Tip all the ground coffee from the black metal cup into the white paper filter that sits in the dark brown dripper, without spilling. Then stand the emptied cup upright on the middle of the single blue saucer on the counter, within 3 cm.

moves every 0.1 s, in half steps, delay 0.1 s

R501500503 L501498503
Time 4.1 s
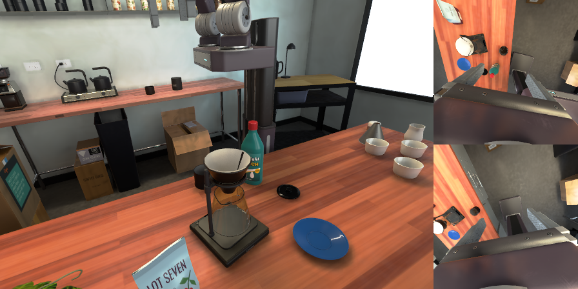C526 R442493503500600500471500596110e478423555 L483492432500600500471500596110e519418485

L501504503501500498500
L498510504502502496500
R499498502 L496526503502506492500
L495544502503508486500
L491566500504510482500
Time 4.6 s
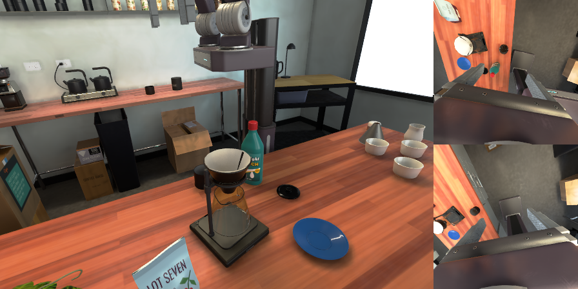C526 R442493503500600500471500596110e478423555 L483496432504600502473500596110e517418483

L487584500504512479500
L484596501504514479500
L484602501504512479500
L484602501503512481500
L484602501502512483500
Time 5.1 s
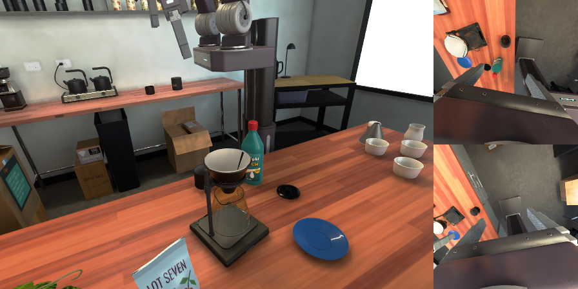C526 R442493503500600500471500596110e478423555 L480520432524597504484500599110e504422471

L484602501501510485500
L486604502500510487500
L486602502500510487500
L486602502500510487500
L487602500500510487500
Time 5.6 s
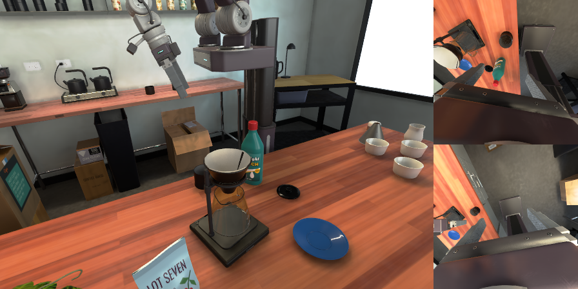C526 R442493503500600500471500596110e478423555 L475550431540592503494500600110e480439456

L487602500500510487500
L487602500498510486500
L488602501498510486500
L491602500497512487500
L492602498499512488500
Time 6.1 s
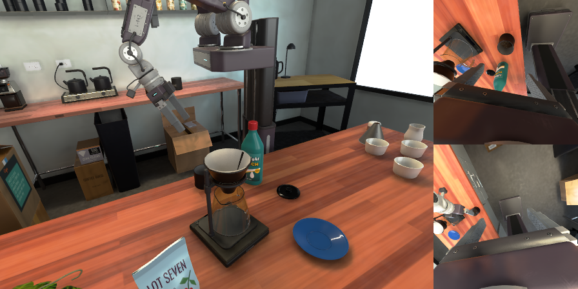C526 R442493503500600500471500596110e478423555 L472575431552586499502500600110e466460451

L494600499497512487500
L496598500497510487500
L496586498497510487500
L498570499498508490500
L500550500498506495500
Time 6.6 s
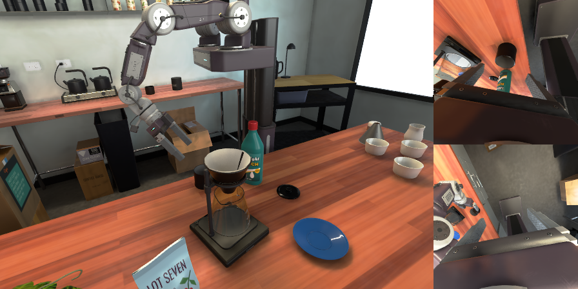C526 R442493503500600500471500596110e478423555 L471600430562578493512500599110e458490452

L500530500499504497500
L502514501
hold
hold
hold
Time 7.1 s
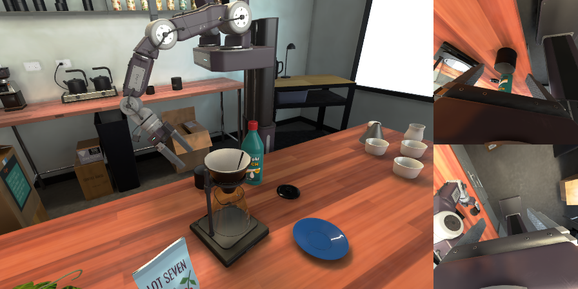C526 R442493503500600500471500596110e478423555 L471606430564576491514500599110e458501453

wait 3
L501496503
hold
hold
L503500504
L508506502
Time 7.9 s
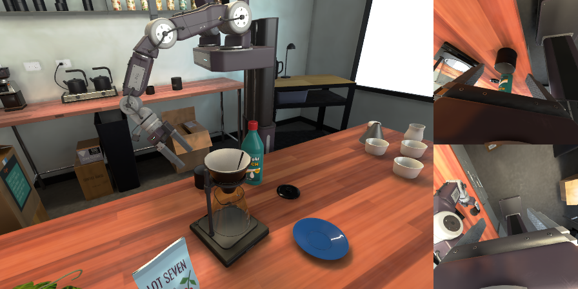C526 R442493503500600500471500596110e478423555 L471606430564577491514500599110e458500453

L515514501
L530530499
L542544496
L550554494
L553556493
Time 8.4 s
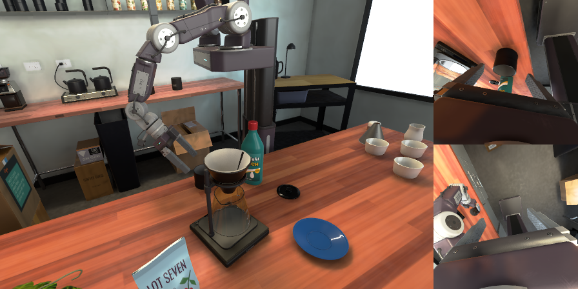C526 R442493503500600500471500596110e478423555 L476612430564577492514500599110e460504452

L547552495
L539544497
L532534498497502501500
L525526499
L516516499
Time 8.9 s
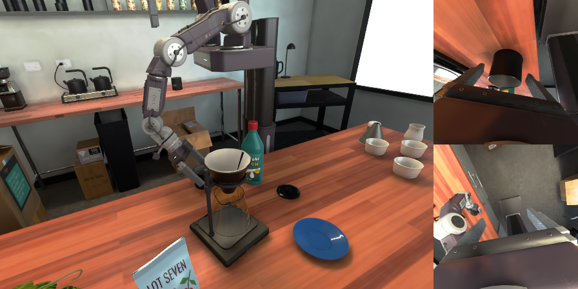C526 R442493502500600500471500596110e478423555 L488625428564576491514500599110e465514449

L509508500500500500500
L504502502
hold
hold
L501498503500500500460
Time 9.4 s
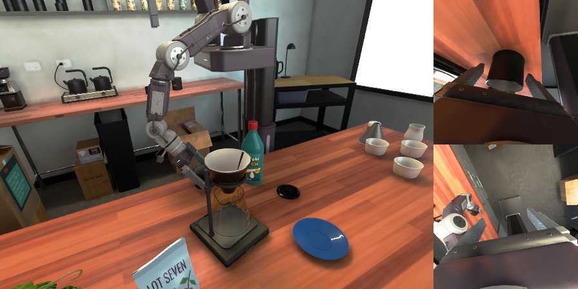C526 R442493503500600500471500596110e478423555 L490628427564577491514500599110e466517448

L502498501500500500460
L502498501500500500460
L501498503500500500460
L501498503500500500490
L501498503500500500490
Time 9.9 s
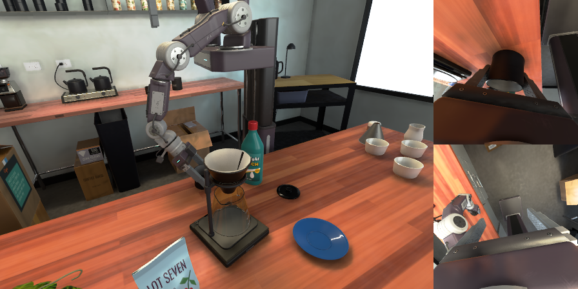C526 R442493503500600500471500596110e478423555 L490628427564576491514500599079e466517448

L501498503500500500490
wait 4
L502492501
L502482501
L500464500
L500446496
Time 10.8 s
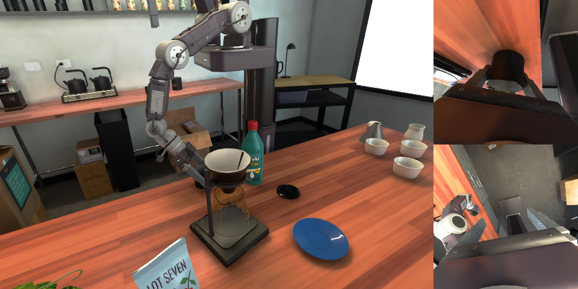C526 R442493503500600500471500596110e478423555 L490627427564576491514500599079e466515448

L498422486500498500500
L496404473500496500500
L491398460499496506500
L489400450499496511500
L489406441500496518500
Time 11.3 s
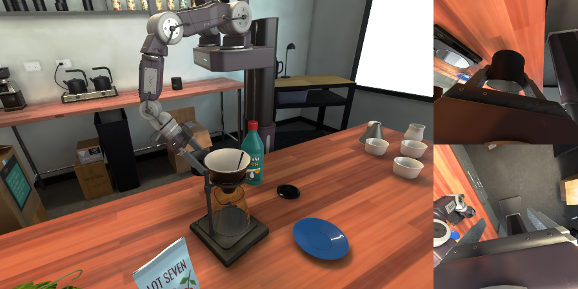C526 R442493503500600500471500596110e478423555 L488607421562578492513500599079e465494442

L490412435500496522500
L490420430501496525500
L489424428500496527500
L491428424499498529500
L492432422498498530500
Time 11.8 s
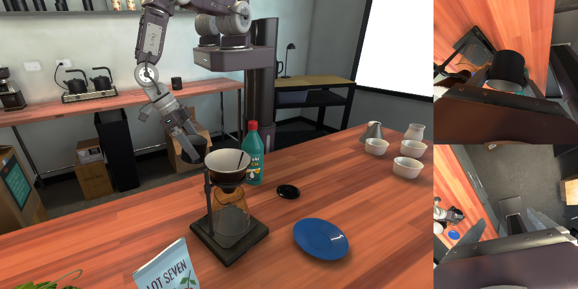C526 R442493503500600500471500596110e478423555 L485585404544589495509502600079e476470434

L493436420498498530500
L495438420498498530500
L498442419498498530500
L501444422498498530500
L501452431497498528500
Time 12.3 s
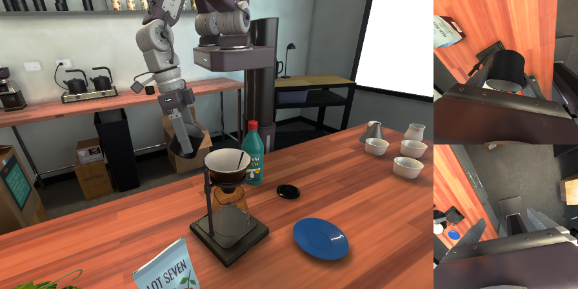C526 R442493503500600500471500596110e478423555 L483569382518598495506504600079e491460429

L502462443497500523500
L502474461498500517500
L503482477
L502490492498500504500
hold
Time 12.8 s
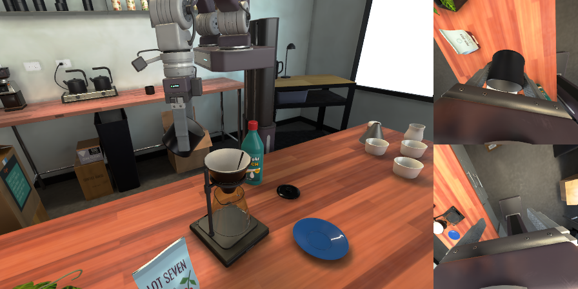C526 R442493502500600500471500596110e478423555 L483561369501600494504506600079e500460425

hold
hold
hold
hold
L503498504500498504500
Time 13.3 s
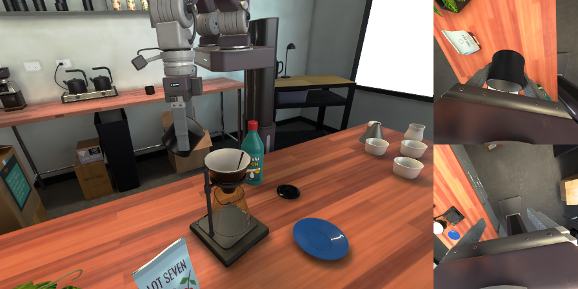C526 R442493503500600500471500596110e478423555 L483560368500600494504506600079e500460425

L504500502500498509500
L506500501499498515500
L509500500498498521500
L513502502498496530500
L513502500498496535500
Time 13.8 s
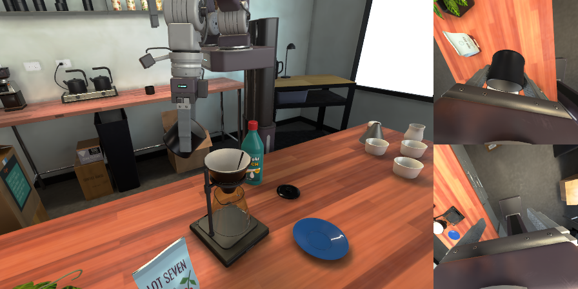C526 R442493503500600500471500596110e478423555 L484561368490599493502507600079e504459425

L513502500497494537500
L513500500496494536500
L512500499496494536500
L510498498496496536500
L509498500495496538500
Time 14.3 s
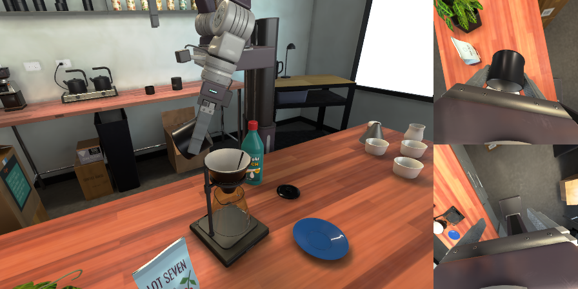C526 R442493503500600500471500596110e478423555 L487562367460591490494509599079e517458423

L509498500492494538500
L510498498492494538500
L510494498492494538500
L512494499492494538500
L513492500492494538500
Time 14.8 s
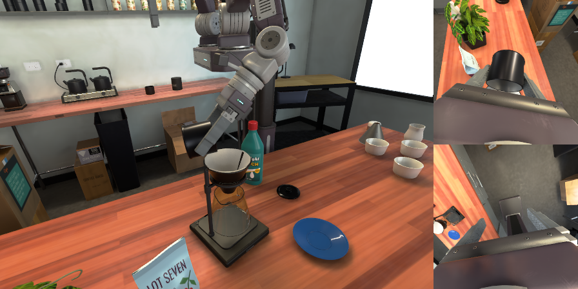C526 R442493503500600500471500596110e478423555 L490562366433572482486511598079e529465421

L513492502492494538500
L512492504493494537500
L510492503492494534500
L512492504491496531500
L512492504492496530500
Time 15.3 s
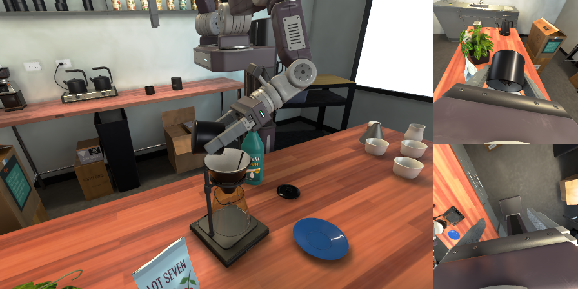C526 R442493503500600500471500596110e478423555 L493561366415545474477511597079e540478419

L512490504493496528500
L512490504493494528500
L513492504493494528500
L513492504493494528500
L513492504491496527500
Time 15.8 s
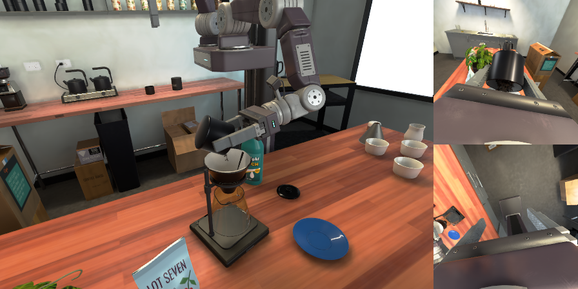C526 R442493503500600500471500596110e478423555 L496559366407520468470511595079e546491421

L513492504491496527500
L513492504491494527500
L513494506491494527500
L513494506492496525500
L511494505493496523500
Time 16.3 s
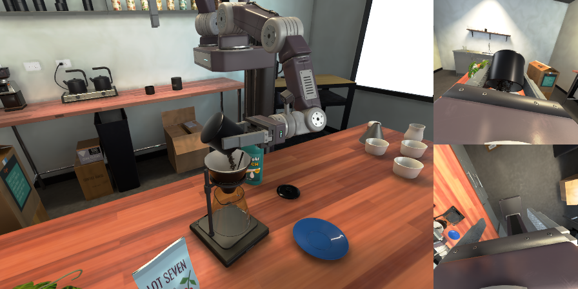C526 R442493503500600500471500596110e478423555 L500558367407495463463510592079e549507424

L509496504495496520500
L506498505496496513500
L502496505496498507500
L500496504498500504500
hold
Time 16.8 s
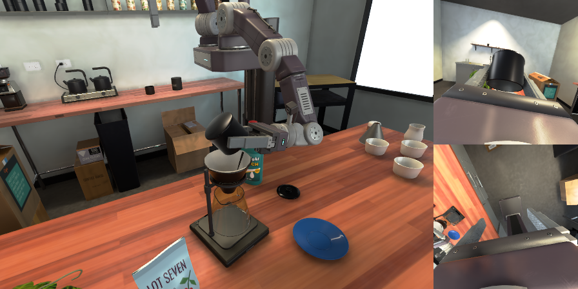C526 R442493503500600500471500596110e478423555 L502557367410480462459509591079e548519428

L499498502
hold
hold
hold
hold
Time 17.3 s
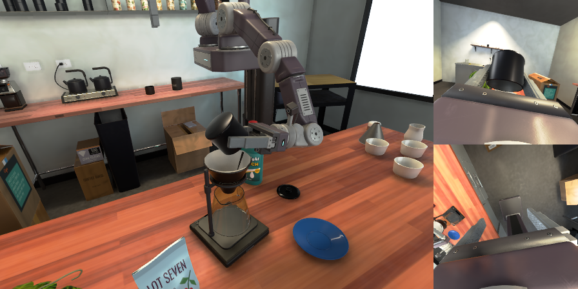C526 R442493503500600500471500596110e478423555 L503557367410479462460508591079e548520428

L496496503
hold
hold
L498498504
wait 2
L504496502501500498500
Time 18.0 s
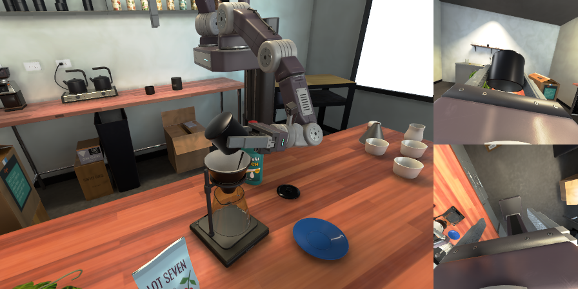C526 R442493503500600500471500596110e478423555 L502557367410479462460508591079e548520428

L510494503502500492500
L522490500505500485500
L534486499506502479500
L545488500508504470500
L549492500511504465500
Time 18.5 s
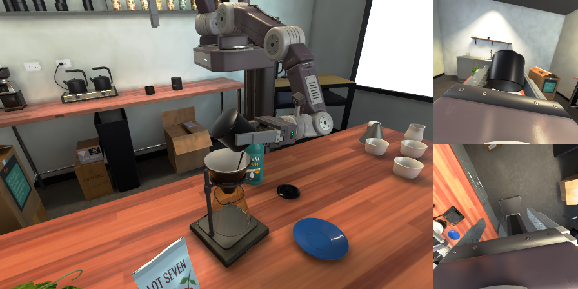C526 R442493503500600500471500596110e478423555 L508556367408492462461510592079e552511426

L550496498512504462500
R498500504 L548502497511506461500
L546508498511506461500
L543512499510506462500
L541516498510506462500
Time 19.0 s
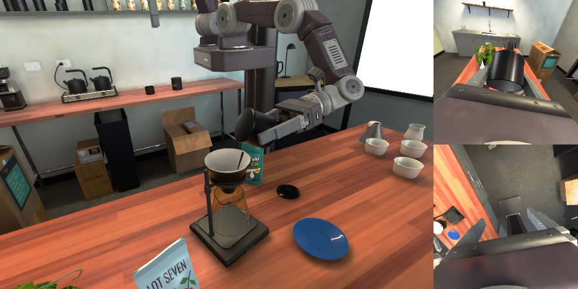C526 R442493503500600500471500596110e478423555 L521557366410527467469512594079e558494427

L539522497508508462500
L537526498509510460500
L535528497508510462500
L534532499506510461500
L531534500506510461500
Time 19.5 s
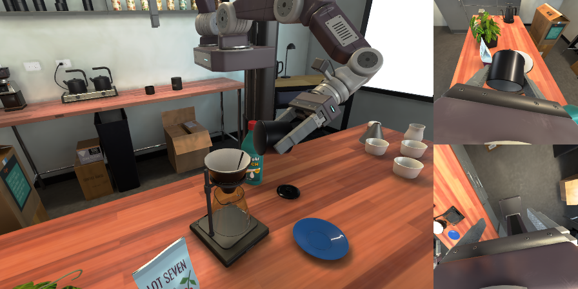C526 R442493503500600500471500596110e478423555 L531564365422558477481513597079e557488426

L531536500505510462500
L530540499504512462500
L530542499504514462500
L528542498504514462500
L528544498501514462500
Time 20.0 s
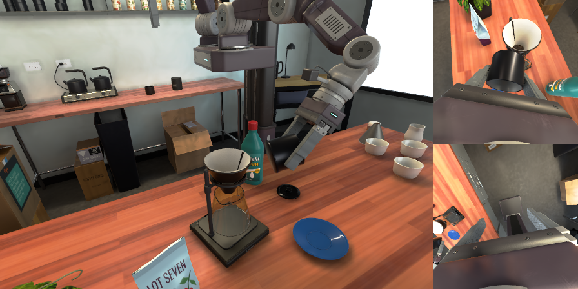C526 R442493503500600500471500596110e478423556 L540574364444582488497513599079e553487423

L528544498499514462500
L528544498499514462500
L526544497499516462500
L526544497498516463500
L526544497496516464500
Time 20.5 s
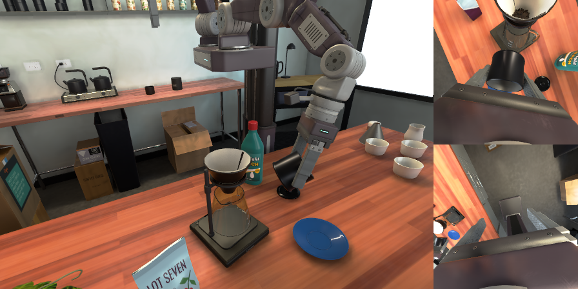C526 R442493503500600500471500596110e478423556 L547587363474596493515511598079e546490420

L526544497496518464500
L524544496494518463500
L525542495493518465500
L525540495493520465500
L525538495490520466500
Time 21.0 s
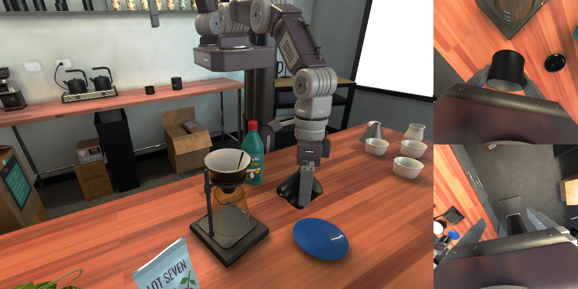C526 R442493503500600500471500596110e478423556 L554599361503599490534508594079e539493418

L525538495489520468500
L521534493488518470500
L521530495489518472500
L518526496490518475500
L517524497491516478500
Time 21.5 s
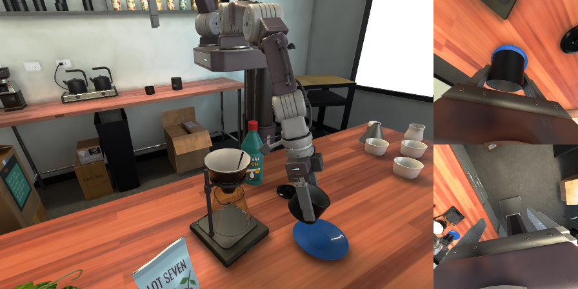C526 R442493503500600500471500596110e478423556 L560608358527594478552505585079e534497417

L515520496489514481500
L513518496490512484500
L513514496490512484500
L513512496490514484500
L511512496491514487500
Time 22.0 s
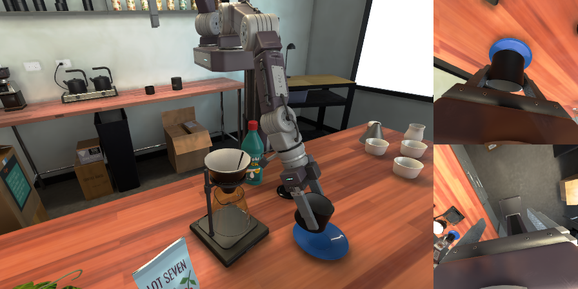C526 R442493503500600500471500596110e478423555 L564614356538587467562503578079e532503418

L512514495491514487500
L514512494491514487500
L514512494491516487500
L512510495490516488500
L509510496491514491500
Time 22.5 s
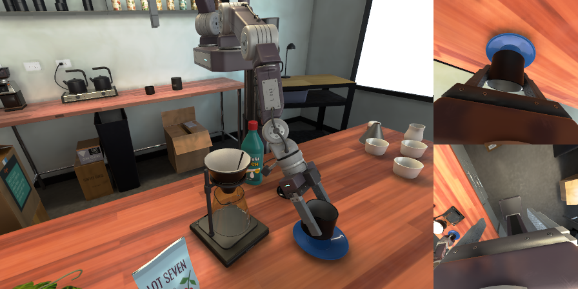C526 R442493503500600500471500596110e478423555 L568618354542579455572500569079e532509419

L507506499496512496500
L504504500498508499500
hold
hold
hold
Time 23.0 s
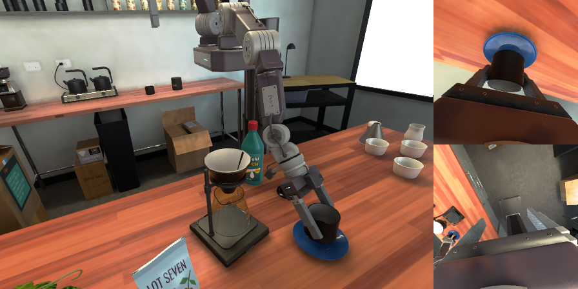C526 R442493503500600500471500596110e478423555 L569620354541577450577500563079e534513421

L489496508
L474496516
L456496525
L444498532
L440500535
L445502530
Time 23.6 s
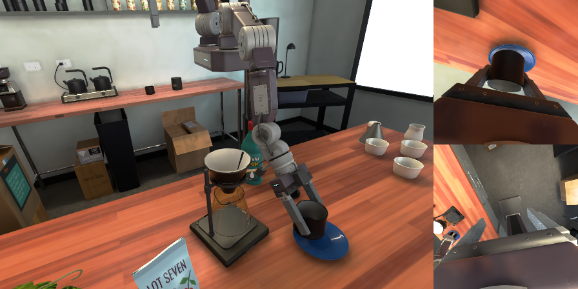C526 R442493503500600500471500596110e478423555 L561620358541576450577500563079e529509419

L454506524
L465512521
L479520514
L489524508
L496520504
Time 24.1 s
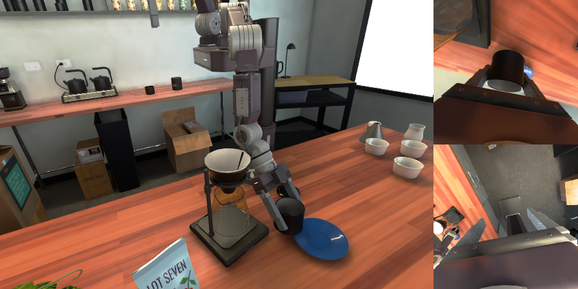C526 R442493503500600500471500596110e478423555 L551623363541576450577500564079e522510418

L498514504
L499508502
hold
hold
hold
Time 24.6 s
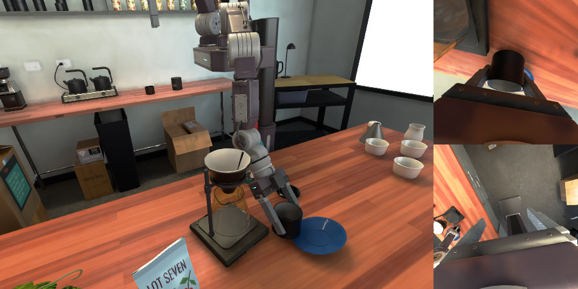C526 R442493503500600500471500596110e478423555 L550626364541576450577500564079e521514420

L501498503500500500531
hold
hold
hold
L499496502
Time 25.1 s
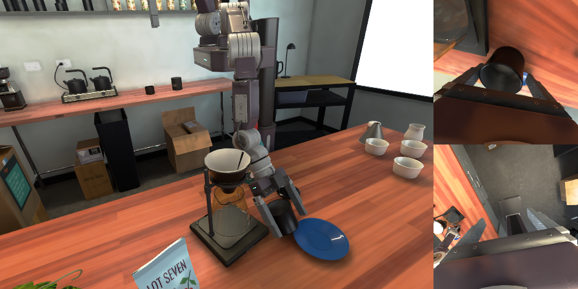C526 R442493503500600500471500596110e478423555 L550626364541576450577500564110e521514420

L495488506
L491476513
L485456521
L479438528
L474422534
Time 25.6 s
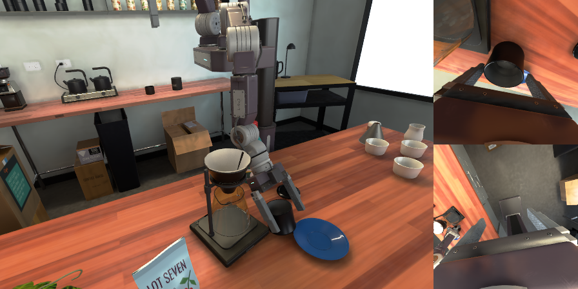C526 R442493503500600500471500596110e478423555 L548622366541576450577500563110e520508418

L473412536
L477414533
L479424528
L487444521
L492462512
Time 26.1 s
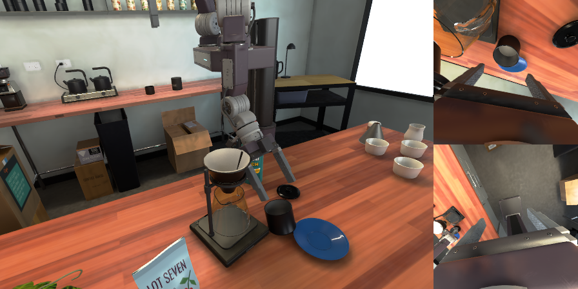C526 R442493503500600500471500596110e478423555 L542601374541576450577500563110e515486416

L497480505
hold
hold
hold
hold
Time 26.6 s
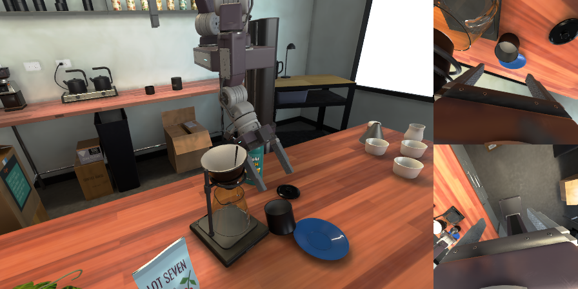C526 R442493503500600500471500596110e478423555 L541597375541576450577500563110e513481416

L501498503
L503498504
L505500507501498498500
L506502510504496497500
L510502512505494498500
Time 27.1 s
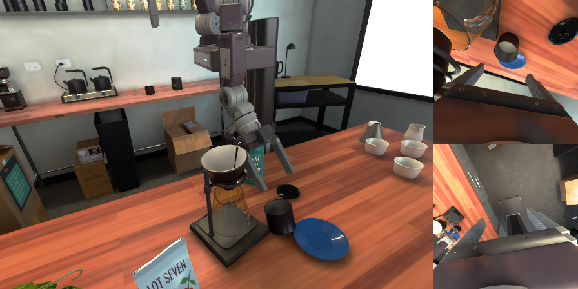C526 R442493503500600500471500596110e478423555 L541597375541576450577500564110e514481416

L512502513507492499500
L514502512506488501500
L516502513507486504500
L516504513510482507500
L514506512511478510500
